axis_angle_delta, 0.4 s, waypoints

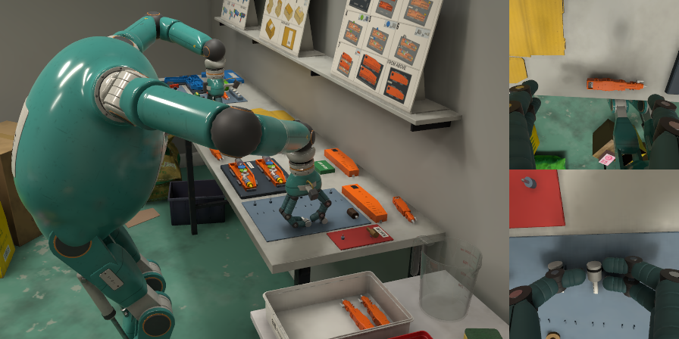R 449 -327 7, 11 0 -99, -99 0 -11, 17, tips 0 -18 129, 12 17 131, -12 17 130. L 368 273 106, -1 0 -100, 0 -100 0, 126, tips 0 75 145, 12 -74 147, -12 -74 147. Base. Camera -22 -1415 661, 27 88 -39, 95 -30 -2

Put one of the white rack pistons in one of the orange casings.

right position: -0.1 -0.1 -0.1; gripper: 0.9; thumb: 0.0 0.3 0.0; index: 0.0 -0.5 0.0; middle: 0.0 -0.7 0.0
